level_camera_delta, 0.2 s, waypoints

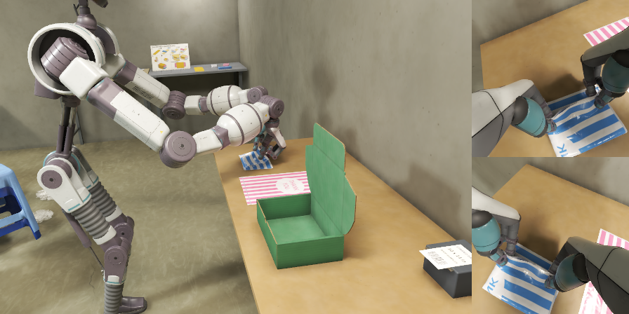R 91 624 1625, -57 81 11, 82 56 14, 0, tips 20 50 155, 24 68 156, 9 55 85. L 72 627 1750, -51 82 -28, -82 -55 -13, 0, tips 21 -49 154, 24 -68 156, 9 -55 81. Base. Camera 666, -2 36 93, 100 5 0

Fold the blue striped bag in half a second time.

R505494500500500500535t502471499i497532499m500499508 L505493501500500500533t501529500i497472500m500500510 B500500500
